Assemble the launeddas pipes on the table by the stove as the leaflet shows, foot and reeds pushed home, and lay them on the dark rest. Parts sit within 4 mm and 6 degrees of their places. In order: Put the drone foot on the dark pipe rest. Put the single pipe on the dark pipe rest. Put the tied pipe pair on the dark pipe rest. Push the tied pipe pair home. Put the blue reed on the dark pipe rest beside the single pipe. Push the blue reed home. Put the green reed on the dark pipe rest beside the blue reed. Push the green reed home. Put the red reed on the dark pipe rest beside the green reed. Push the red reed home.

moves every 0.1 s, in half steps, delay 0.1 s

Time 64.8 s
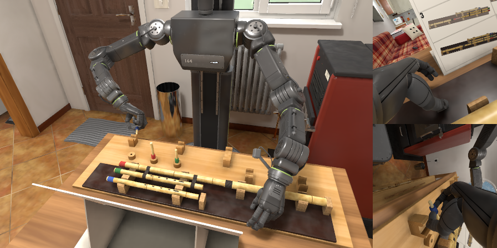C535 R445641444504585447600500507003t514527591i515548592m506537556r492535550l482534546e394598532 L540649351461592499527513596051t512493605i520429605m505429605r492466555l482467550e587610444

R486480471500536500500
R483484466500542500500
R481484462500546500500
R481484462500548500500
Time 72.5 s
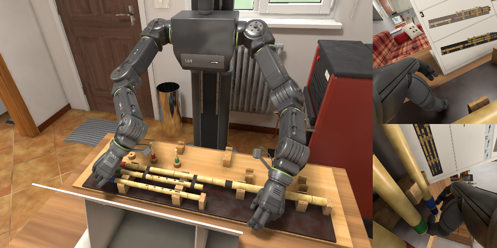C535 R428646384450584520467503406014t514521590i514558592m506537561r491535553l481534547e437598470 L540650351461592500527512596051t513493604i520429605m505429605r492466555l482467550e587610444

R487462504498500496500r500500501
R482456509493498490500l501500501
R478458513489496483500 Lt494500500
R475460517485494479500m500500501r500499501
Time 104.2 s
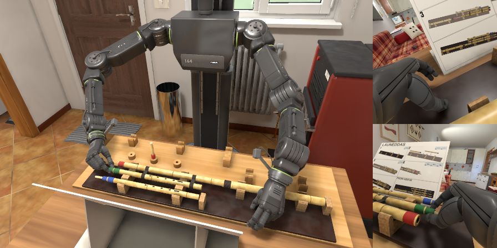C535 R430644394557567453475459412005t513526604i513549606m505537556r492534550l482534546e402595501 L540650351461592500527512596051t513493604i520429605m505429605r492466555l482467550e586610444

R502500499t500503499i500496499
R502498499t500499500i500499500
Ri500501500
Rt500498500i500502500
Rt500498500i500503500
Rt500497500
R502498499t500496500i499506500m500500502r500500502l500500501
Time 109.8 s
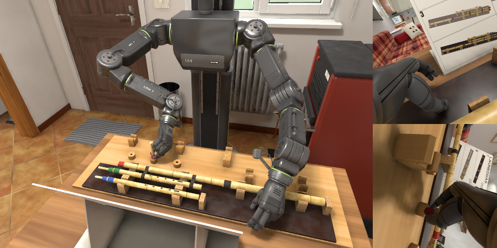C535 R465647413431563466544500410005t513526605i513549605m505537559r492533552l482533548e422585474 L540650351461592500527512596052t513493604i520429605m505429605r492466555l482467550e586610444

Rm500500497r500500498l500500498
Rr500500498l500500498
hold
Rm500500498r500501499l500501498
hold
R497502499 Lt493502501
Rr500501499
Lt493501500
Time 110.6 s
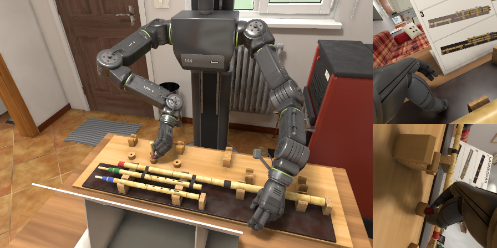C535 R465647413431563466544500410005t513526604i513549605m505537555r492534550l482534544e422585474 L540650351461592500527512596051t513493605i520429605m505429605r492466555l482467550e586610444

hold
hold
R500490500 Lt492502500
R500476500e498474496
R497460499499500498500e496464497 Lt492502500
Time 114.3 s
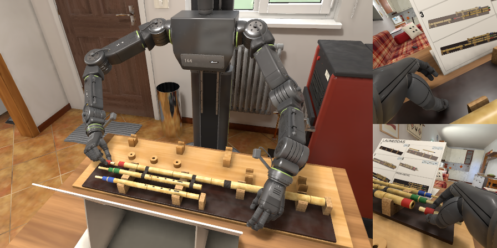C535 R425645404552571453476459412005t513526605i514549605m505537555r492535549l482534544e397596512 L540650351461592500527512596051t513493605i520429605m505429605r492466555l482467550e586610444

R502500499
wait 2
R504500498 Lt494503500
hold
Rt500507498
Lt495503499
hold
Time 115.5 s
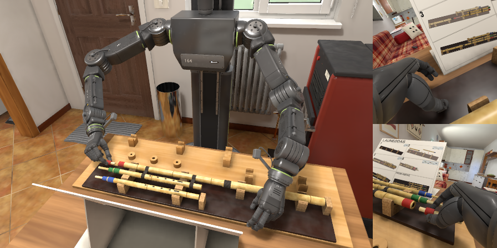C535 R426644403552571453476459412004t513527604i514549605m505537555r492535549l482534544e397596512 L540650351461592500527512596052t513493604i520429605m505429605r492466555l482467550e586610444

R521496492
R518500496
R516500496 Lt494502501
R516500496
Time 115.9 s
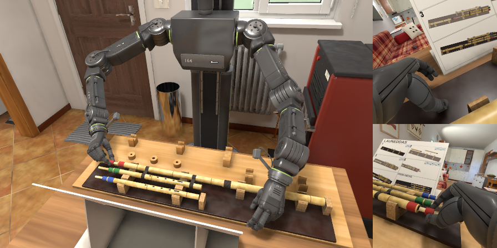C535 R429644402552571453476459412004t513527604i514549605m505537555r492535549l482534544e398598511 L540650351461592500527512596051t513493604i520429605m505429605r492466555l482467550e586610444

R515500495
hold
hold
hold
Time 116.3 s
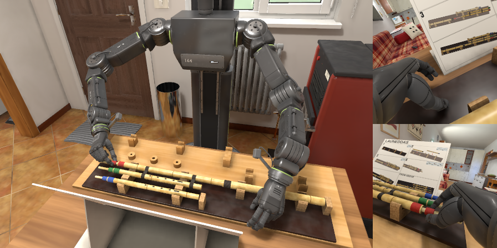C535 R431644402552571453476459412004t512527604i514549605m505537555r492535549l482534544e399599511 L540650351461592500527512596051t513492605i520429605m505429605r492466555l482467550e586610444

Lt494503499
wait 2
R505500497
R512500496
R516500496
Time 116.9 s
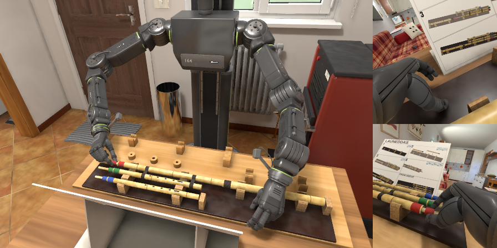C535 R431644402552571453476459412004t512527604i514549605m505537555r492535549l482534544e399599511 L540650351461592500527512596051t513493604i520429605m505429605r492466555l482467550e586610444

R516500496
R512500496
hold
hold
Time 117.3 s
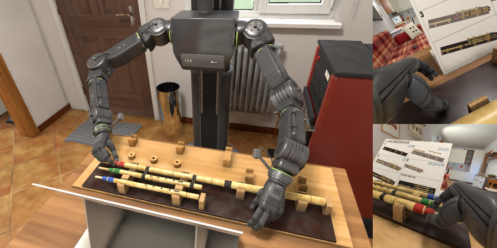C535 R433644401552571453476459412004t512527604i514549605m505537555r492535549l482534544e399600511 L540650351461592500527512596051t513493604i520429605m505429605r492466555l482467550e586610444

hold
hold
R504500498t501503499i500497499
Rt501500500i500499500
Rt500499500i500501500
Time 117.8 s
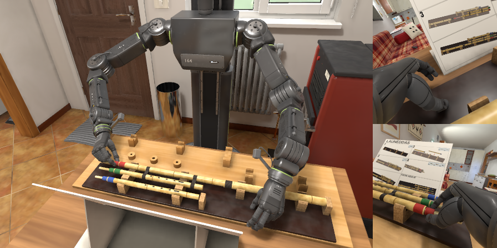C535 R433644401552571453476459412005t512526604i513550605m505537555r492535549l482534544e399600511 L540650351461592500527512596051t513493604i520429605m505429605r492466555l482467550e586610444

R504500500t500499500i500502500
Rt500498500i500503500
R502502499t500497500i500503500
R490502503i500504500m500500502r500500501l500500501 Lt494502500
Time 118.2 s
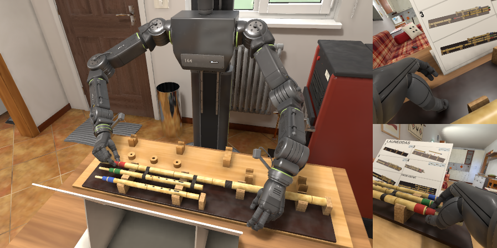C535 R433644401552571453476459412009t512524605i513553605m505537555r492535549l482534544e399601511 L540650351461592500527512596051t513493604i520429605m505429605r492466555l482467550e586610444

R476500505i499504500r500499504
R457500512l501498503
R441500516m500500502r500499504
R429500520l500498503
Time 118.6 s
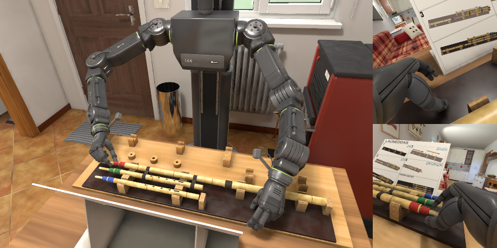C535 R427644403552571453476459412013t512522604i513557605m505537558r492534553l483532547e398597512 L540650351461592500527512596051t513493604i520429605m505429605r492466555l482467550e586610444

R428500520m500500502
R436502521m500500502r500500502l500500501
R453504523l500501501
R479508524m500500502
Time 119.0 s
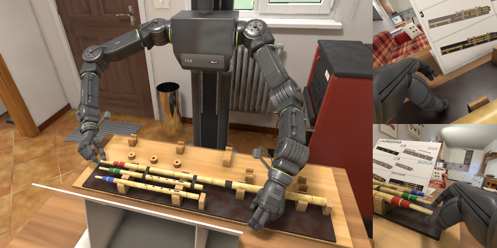C535 R417644407552571453476459412013t512522604i513557605m505537560r492533555l482532549e395591513 L540650351461592500527512596051t513493604i520429605m505429605r492466555l482467550e586610444

R499510525
R507510519m500500502l500500501
hold
hold
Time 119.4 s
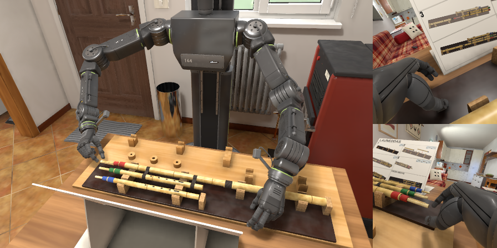C535 R417646410552571453476459412013t512522604i513557605m506537562r492534556l482533550e395592516 L540650351461592500527512596051t513493604i520429605m505429605r492466555l482467550e586610444

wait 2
R508502498
R513504498
R516504496
R516502496
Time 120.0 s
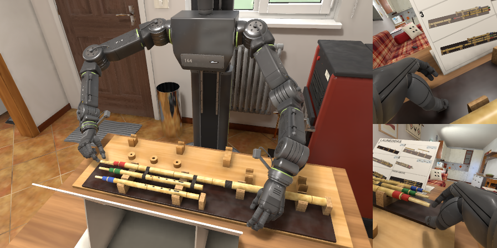C535 R418646410552571453476459412013t512522604i513557605m506537562r492534556l482532550e395593516 L540650351461592500527512596051t513493604i520429605m505429605r492466555l482467550e586610444

R517498494
R520498495
R523498493
R526498494499498498500
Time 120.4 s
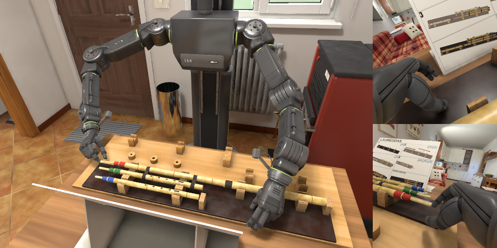C535 R418646410551571452475459412013t512522604i512558605m506537562r492534556l482532550e395594517 L540650351461592500527512596051t511493604i520429605m505429605r492466555l482467550e586610444

R526498494i501499500
Ri501498500 Lt497502501
hold
Lt498502500
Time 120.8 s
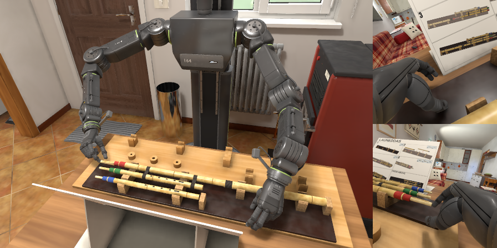C535 R419646410551571452474459412013t512522604i512558605m506537562r492534556l482532550e395594517 L540649351461592500527512596051t511493605i520429605m505429605r492466555l482467550e586610444

Lt499502500
Ri501497500
R513500496i502496500
R498500501 Lt499502500
R488498499
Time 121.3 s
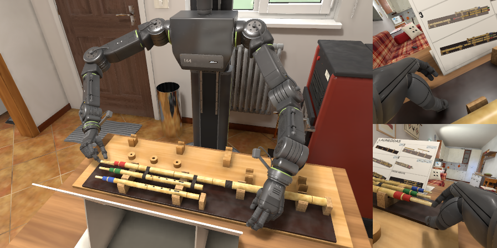C535 R419646409552571452474459412013t512522604i512557605m506537562r492534556l482532550e395594517 L540650351461592500527512596051t513492605i520429605m505429605r492466555l482467550e586610444

R486496494
R486494485 Lt496503500
R489490479
R500492478i499502500 Lt494503500
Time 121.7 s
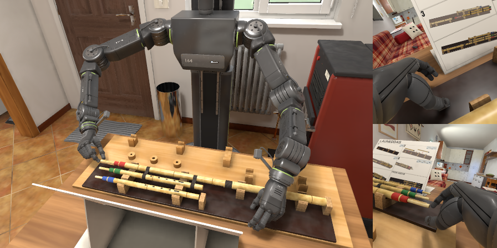C535 R417645408553571453476459412012t512522604i514554605m506537562r492534556l482532550e395591514 L541650351461592500527512596051t515492605i520429605m505429605r492466555l482467550e586610444

R515494481 Lt494503500
R532498484 Lt494503500
R550500484
R563500482 Lt494504500
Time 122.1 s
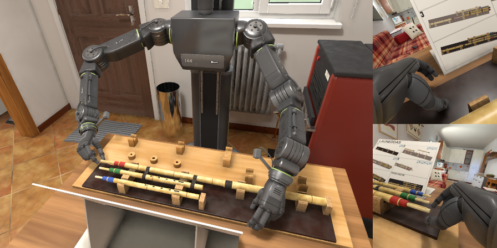C535 R421644405553571453476459412012t512522605i513556605m506537562r492534556l482532550e396592512 L540650351461592500527512596051t514493605i520429605m505429605r492466555l482467550e586610444

R571500480
R568500479 Lt494504499
R561500483
R543500488
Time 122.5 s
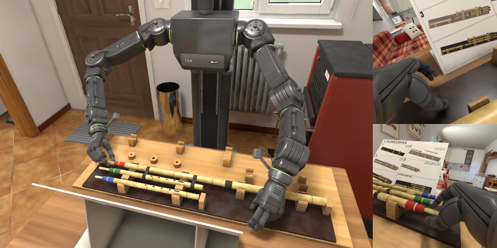C535 R432644402552571453476459412012t512522605i513556605m506537562r492534556l482532550e399599511 L540650351461592500527512596052t513493604i520429605m505429605r492466555l482467550e586610444

R526500494
Lt494503500
hold
hold
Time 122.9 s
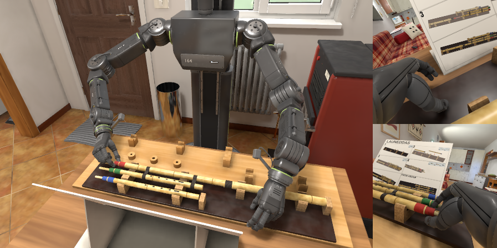C535 R434644401552571453476459412012t512522605i513556605m506537562r492534556l482532550e400601511 L540650351461592500527512596052t513493604i520429605m505429605r492466555l482467550e586610444

hold
Rt501505500i500496500 Lt494502500
hold
Rt500505500i500495500
Rt500505500i500495500 Lt494502501
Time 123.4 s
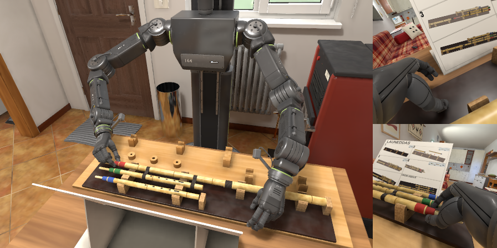C535 R434644401552571453476459412006t513526605i513553605m506537562r492534556l482532550e400601511 L540650351461592500527512596051t513493604i520429605m505429605r492466555l482467550e586610444

Rt500505500i500495500
R501500497t500502499i500498499
Rt501506498i501494498m500500499r500500498l500501499 Lt494502500
Rm500500497l501500498
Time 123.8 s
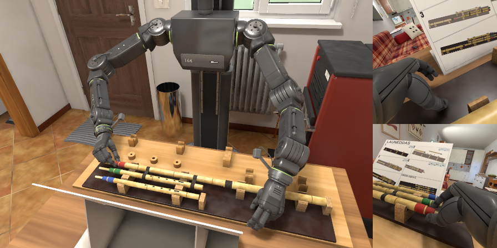C535 R434644401552571453476459412004t513527605i513551605m506537562r492534555l482533550e400601511 L540650351461592500527512596051t513492605i520429605m505429605r492466555l482467550e586610444

Rt501507498i501493498r500500497
Rt500507498m500500497l501500498 Lt494503499
R500500500m500500497r500500498l500500498
R498500501r500500498
R496500502
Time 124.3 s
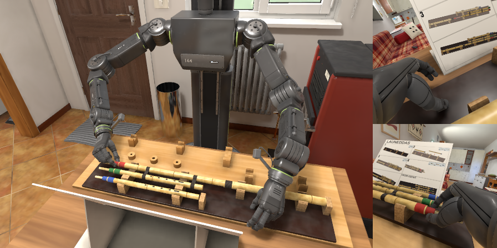C535 R433644401552571453476459412004t513528604i513551605m506537557r492533552l482533547e400601511 L540650351461592500527512596051t513493604i520429605m505429605r492466555l482467550e586610444

R496500502
Rm500500499r499501499l500501499
R498500501
hold
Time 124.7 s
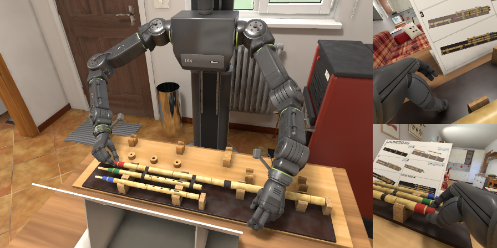C535 R433644401553571453476459412004t513528604i513551605m506537556r492534551l482534546e399600511 L540650351461592500527512596051t513493604i520429605m505429605r492466555l482467550e586610444

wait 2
R502498499t501505499i501495499r500501499
Rt500502500i500498500r500500499
Rt500499500i500501500r500499500 Lt494502500
Rt500499500r500500501
Rt500498500i500502500
Rt500498500i500503500
R502498499t500496500i499504500
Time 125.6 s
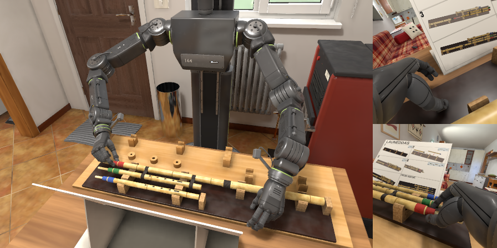C535 R433644401552571453476459412008t512525605i513554606m506537556r492534551l482534546e399600511 L540650351461592500527512596051t513493604i520429605m505429605r492466555l482467550e586610444

R502496499m500500502r500500501l500500501
R500486504i500502500r500500502l500500502
R497474513501502502500i500501500l500500502 L499516503
R493458526503502501500m500500502r500500502 L499500503
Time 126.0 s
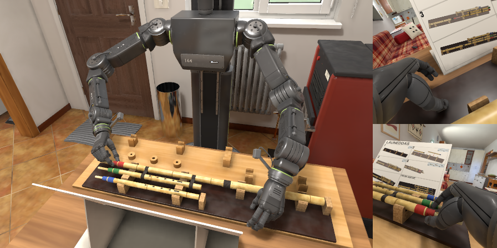C535 R432642402552571452475459412012t512522605i513556606m506537558r492534552l482534547e399599512 L540650351461592500527512596051t513493604i520429605m505429605r492466555l482467550e586610444

R490444538506502504500r500500502l500500501 L499476503
R489432550513502507500l500500501 L502446504
R492428564522504513500m499500502r500500502l500500501e464406540 L504416507t497501500
R493426575531506518500e469400540 L514402524496500500500t503499500
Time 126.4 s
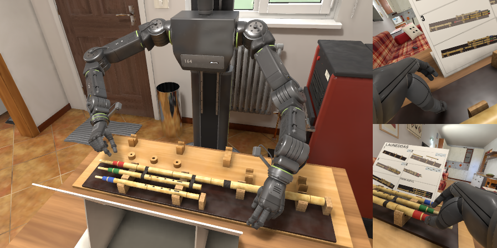C535 R430633409549575456475463410013t512522605i513557606m506537559r492534554l482534548e394591519 L540644351461592499527512596053t508495604i520429605m505429605r492466555l482467550e589609444

R494426581538508522500m500500502e475408544 L525404541495500498500t505499500
R495434579537508520500m500500502l500500501e483428542 L545418567493498495500t504499500
R497440571536506518500 L560432589490498494500
R497452557530504514500 L571440606489498492500
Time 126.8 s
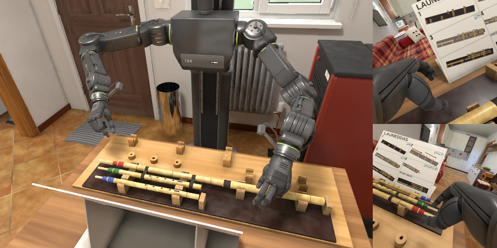C535 R429622421538587469474478406013t512522605i513557606m505537562r492534555l481534549e390578526 L546630359463593495526516595052t512493604i520429605m505429605r492466555l482467550e602607449

R499462543523504511500l501499501 L573444611489500492500
R498478528515502508500 L568450605491500491500
L557458592492500493500
L544466574495502494500
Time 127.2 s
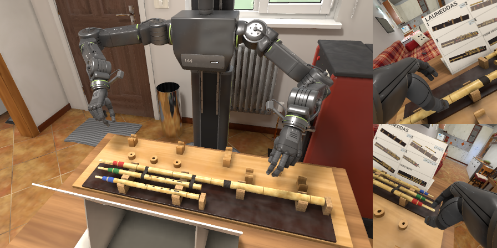C535 R428618427533592477473486405013t512522605i513557606m505537562r492534555l482533550e390575528 L557622375467594488525521594052t512493604i520429605m505429605r492466555l482467550e620604462

R501498502 L533474557496502496500
L522484536
hold
hold
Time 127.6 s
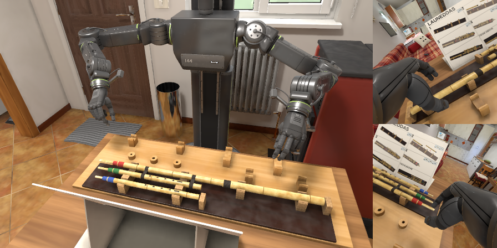C535 R428618427533592478473487405013t512522605i513557606m505537562r492534555l482533550e390575528 L561618382469594486526522594052t512493604i520429605m505429605r492466555l482467550e627599468

hold
hold
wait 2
R498498505
hold
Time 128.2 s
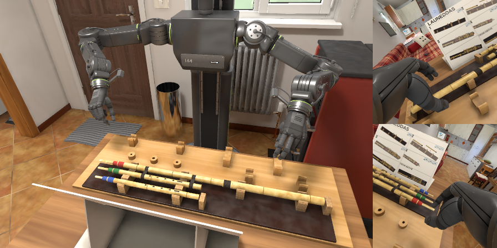C535 R428618427533592478473487405013t512522605i513557606m505537562r492534555l482533550e390575528 L561618382469594487527522594052t512493604i520429605m505429605r492466555l482467550e627599468

hold
hold
hold
hold
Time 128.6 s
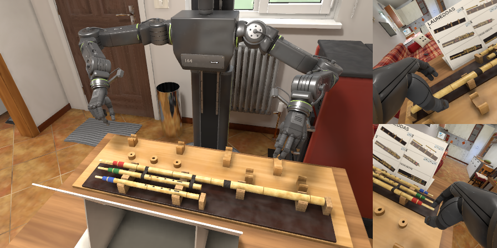C535 R428617427533592478473487405013t512522605i513557606m505537562r492534555l482533550e390575528 L561618382469594487527522594052t512493604i520429605m505429605r492466555l482467550e627599468

hold
hold
hold
hold
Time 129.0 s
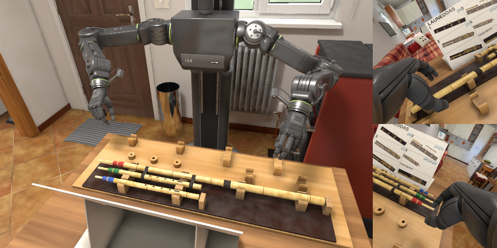C535 R428617427533592478473487405013t512522605i513557606m505537562r492534555l482533550e390575528 L561618382469594487527522594052t512493604i520429605m505429605r492466555l482467550e627599468

hold
hold
hold
hold
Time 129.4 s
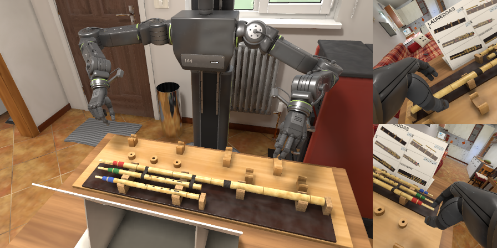C535 R428617427533592478473487405013t512522605i513557606m505537562r492534555l482533550e390575528 L561618382469594487527522594052t512493604i520429605m505429605r492466555l482467550e627599468

done
